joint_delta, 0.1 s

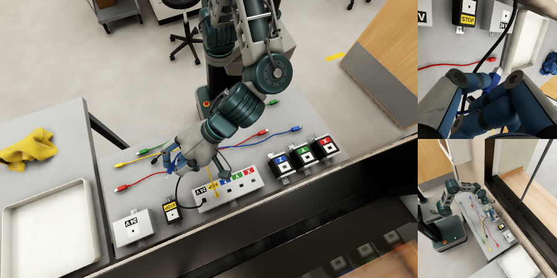R joints 60 -60 23 104 53 30 81, 532 -389 195, 11 -69 -71, -51 -65 55, 8, tips 0 -7 157, -17 0 122, 0 20 159, 23 0 94. Torso joints 518. Base. Camera 692 -316 717, -38 7 -92, 27 96 -4

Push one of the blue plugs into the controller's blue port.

R470510485496518514293492t500516490i492500486m500475487r501500504 B500500500
